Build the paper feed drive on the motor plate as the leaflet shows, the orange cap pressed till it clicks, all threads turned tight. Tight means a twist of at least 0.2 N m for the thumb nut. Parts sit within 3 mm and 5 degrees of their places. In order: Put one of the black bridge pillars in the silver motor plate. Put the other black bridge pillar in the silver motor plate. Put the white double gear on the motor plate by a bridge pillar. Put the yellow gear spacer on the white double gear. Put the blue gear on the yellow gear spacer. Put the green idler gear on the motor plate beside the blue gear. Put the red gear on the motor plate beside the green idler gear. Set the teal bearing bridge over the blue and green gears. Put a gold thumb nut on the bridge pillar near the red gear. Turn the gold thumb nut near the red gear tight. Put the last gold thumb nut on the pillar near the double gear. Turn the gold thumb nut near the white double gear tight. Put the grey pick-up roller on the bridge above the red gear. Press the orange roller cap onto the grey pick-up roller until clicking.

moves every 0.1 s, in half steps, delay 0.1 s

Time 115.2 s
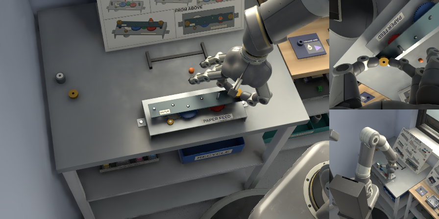C561 R555737390496600502419496559021t500476657i530611668m500520659r470611667e574584339

R500500500500600500500i500492505r500492504
R498500501500600500500i500492505r500492504e468504481
R498500501500600500500t500509496i500494503m500487494r500493504
R498500501500604500500
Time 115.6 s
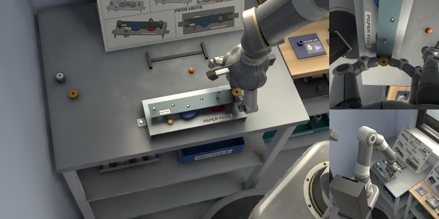C561 R555737390499600504481496598020t500477657i530601674m500520659r470602672e569585336

R500500500499608498500t500508497m500489495r500496502
R500500500499604498500t500504499i500501500m500494498r500499500
R498500501502594499500t500500499m500499500r500502498
R498500501502542499500t500498500m500501500
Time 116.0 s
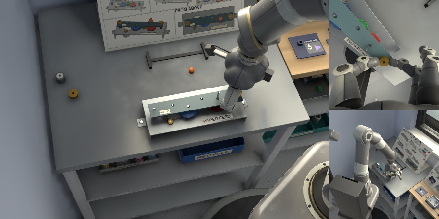C561 R555737390502600503557496582021t500476658i530598675m500520659r470596675e562586333

R498500501500468500500t500497500m500502500
R500500500500418500500
R502500499500396500500m500501499r500501500
R500500500500392500500i500510494m500502500r500508496
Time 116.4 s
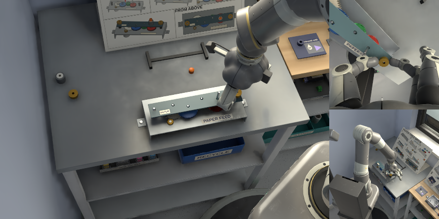C561 R555737390502600504549496587025t500474658i530599675m500522660r470599673e563586333

R500500500500396500500i500513492r500510495
R500500500500398500500i500513492r500511494
R500500500500400500500i500512491r500511494
R500500500500400500500t500503500i500514489m500498500r500516489
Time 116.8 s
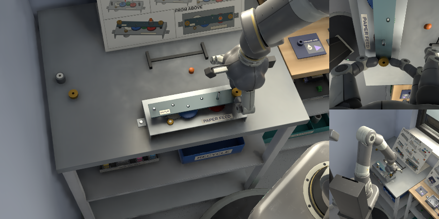C561 R555737390499600504471495596028t500473658i530610668m500524660r470609668e570584336

R500500500500404500500t500503499i500510492m500497499r500511492
R500498500500418500500t500505498i500499500m500492497r500500499
R501500502500480500500t500507497i500494505m500489495r500494505
R501500502500550500500t500509496i500492506m500488494r500491507
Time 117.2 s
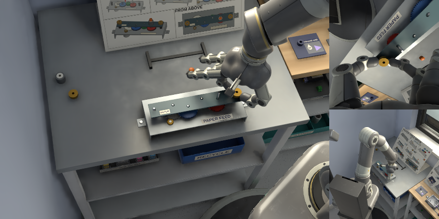C561 R555737390496600503415495553022t500475657i530621660m500521659r470622659e575584338

R500500500500588500500i500492506r500494504
R500500500500600500500t500509497i500492506m500488495r500496503
R500498500500602500500i500492505r500499501
R500498500500602500500t500509497i500492505m500487495r500501499e468504486
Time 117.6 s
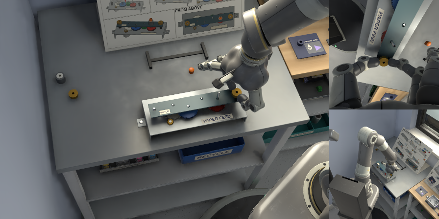C561 R555737390498600504455495589019t500477657i530612667m500519658r470608671e572584337

R500500500500602500500i500493504m500488495
R500500500500602500500t500507497i500493504m500489495
R501500502500602500500t500505498i500496502m500492497r500499501
R500500500500598500500t500501499i500501499m500497499r500500501
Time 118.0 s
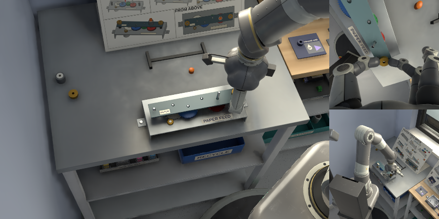C561 R555737390502600504531496595019t500478657i530603673m500519659r470608670e565585334

R500500500500574500500t500499500i500504497m500501500
R500500500500506500500t500498500m500502500
R500502500500438500500t500497500i500503499m500502500
R500500500500404500500
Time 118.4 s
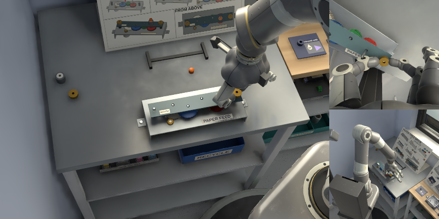C561 R555737390503600503569496572023t500476658i530604671m500522660r470607671e560586332

R500500500500392500500
R500500500500394500500
R500500500500398500500
R500498500500400500500i500505497m500501500r500506496
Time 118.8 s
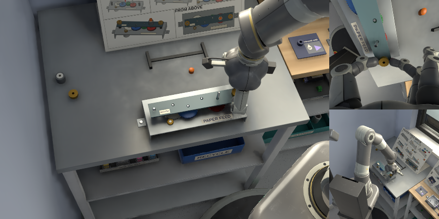C561 R555737390500600504499496600026t500474657i530606671m500523660r470607671e568585335

R500498500500400500500i500511492
R500500500500402500500t500503500i500517487m500499500r500517487
R500500500500406500500t500505499i500510492m500495498r500512490
R500500500500444500500t500502500i500509492m500499500r500511491
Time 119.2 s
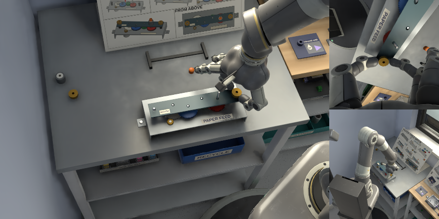C561 R555737390497600504430496571026t500474657i530616664m500523660r470614666e574584338

R501500502498518501500t500502499i500502498m500497499r500505496
R499500503498574501500t500505498i500496503m500492497r500501499
R498500501500596500500t500508496i500492506m500487493r500494504e471502484
R499500498500602500500i500492506m500488494r500492506
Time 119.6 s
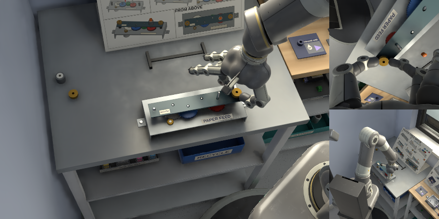C561 R555737390497600503431496573021t500476657i530622659m500520659r470622659e574584338

R499500498500602500500t500510496i500492506m500487494r500492506
R500500500500602500500i500492505r500492505
R497500499499604498500i500492505r500492505
R496500502499606498500t500509497i500493505m500488495r500493505
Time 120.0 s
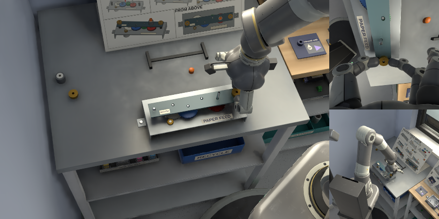C561 R556737390500600504501496600020t500477657i530612667m500520659r470612667e568585335

R494500502502604499500t500504499i500499501m500494498r500500501
R500500500502596499500t500499500i500504497m500500501r500505497
R502500499500542500500t500498500m500501500
R502500499500466500500t500497499m500502499
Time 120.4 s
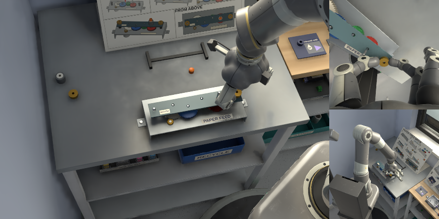C561 R555737390503600503570496571021t500476658i530608670m500521660r470609669e560586332

R502500499500416500500i500502499r500501499
R502500499500398500500
R500500500500396500500i500503498m500501500r500503498
R500500500500398500500t500500501i500508495m500502501r500508494
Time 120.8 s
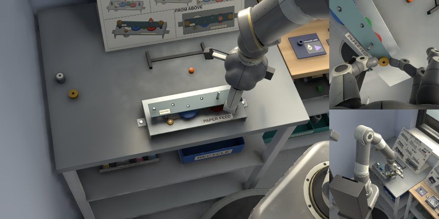C561 R555737390501600504529496596025t500474657i530612667m500522659r470612667e565585334

R498500501500398500500i500509494r500509493
R498500501500400500500t500500501i500507495
R500498500500400500500t500502500i500505495m500498500r500506495
R502498499500402500500i500503497m500497499
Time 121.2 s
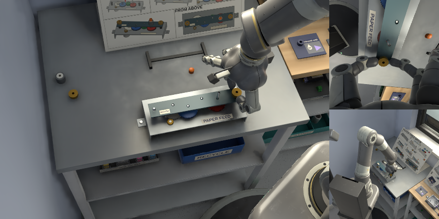C561 R555737390498600504453496588027t500474658i530621660m500524660r470620661e572584337

R500500500500408500500t500505498i500499500m500493497r500497502
R498500501500440500500t500507497i500497503m500490495r500493506
R500500500500478500500t500505498i500494505m500494498r500492506
Ri500494505r500492506
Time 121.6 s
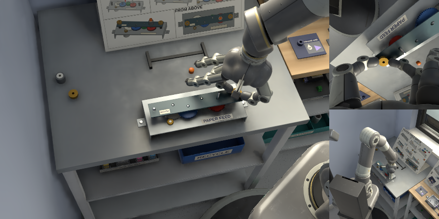C561 R555737390496600502410496543020t500476657i530617663m500519658r470620661e576584339

Ri500493505m500497500r500492506
Rr500492505
R499500503498512501500t500508497i500499500m500489495r500492505
R499500503498528501500t500514493i500499500m500480489
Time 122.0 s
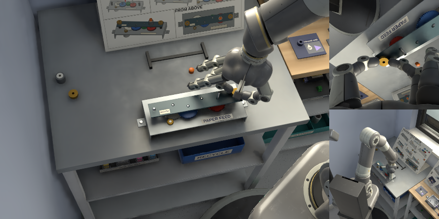C561 R555737390496600502409496541020t500477657i530610669m500520659r470610668e576584339

R499500503500536500500t500516491i500496502m500477486r500492504
R496500502500536500500t500517491i500492505m500476486r500492504
R496500502500524500500i500492505r500492504
Ri500493504m500477487r500494503
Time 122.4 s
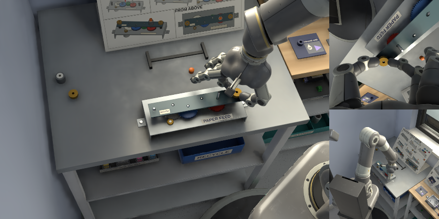C561 R555737390496600503421496561018t500477657i530606671m500518658r470601673e575584339

hold
hold
R499498503500518500500i500497501
R499498503500534500500
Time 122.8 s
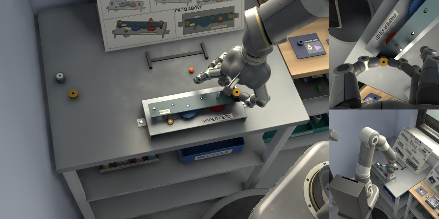C561 R555737390496600503424496565018t500477657i530600674m500518658r470595676e574584339

R497500503500538500500i500497501
R497500503500538500500i500497501
R499500503500540500500
R499500503500538500500
